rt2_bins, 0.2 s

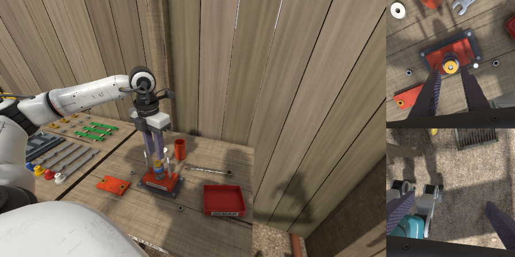R 300 -270 362, 0 0 -100, 0 -100 0, 128. L 367 416 164, 0 0 -100, 9 -100 0, 36. Base. Camera 138 56 544, 64 53 -56, 64 -77 0

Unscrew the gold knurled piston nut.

0 128 128 128 128 128 128 0 128 128 108 128 128 128 184 128 128 128
